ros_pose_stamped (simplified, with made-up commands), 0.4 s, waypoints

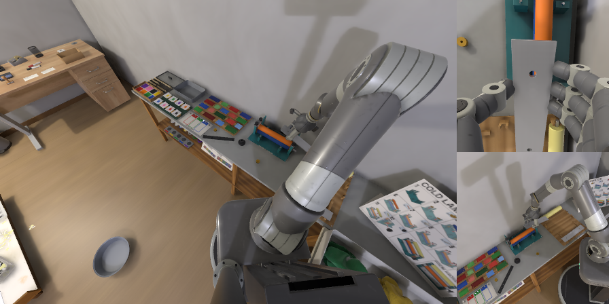R 557 -272 197, 25 13 -96, 69 -72 9, 46, tips 0 -36 175, 30 32 178, 0 33 178, -30 33 178. Base. Camera 10 151 898, 54 -5 -84, -8 -100 0
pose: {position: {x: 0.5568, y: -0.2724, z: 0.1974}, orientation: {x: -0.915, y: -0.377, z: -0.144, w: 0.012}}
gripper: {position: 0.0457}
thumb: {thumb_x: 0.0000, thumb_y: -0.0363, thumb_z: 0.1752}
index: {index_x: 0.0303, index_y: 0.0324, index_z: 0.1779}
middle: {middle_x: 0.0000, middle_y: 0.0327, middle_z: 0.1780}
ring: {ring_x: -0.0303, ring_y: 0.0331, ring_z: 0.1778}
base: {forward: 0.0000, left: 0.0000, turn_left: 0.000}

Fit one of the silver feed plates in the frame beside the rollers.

pose: {position: {x: 0.6894, y: -0.2372, z: 0.2380}, orientation: {x: -0.901, y: -0.376, z: -0.214, w: 0.022}}
gripper: {position: 0.0313}
thumb: {thumb_x: 0.0000, thumb_y: -0.0076, thumb_z: 0.1662}
index: {index_x: 0.0303, index_y: 0.0169, index_z: 0.1740}
middle: {middle_x: 0.0000, middle_y: 0.0167, middle_z: 0.1740}
ring: {ring_x: -0.0303, ring_y: 0.0171, ring_z: 0.1737}
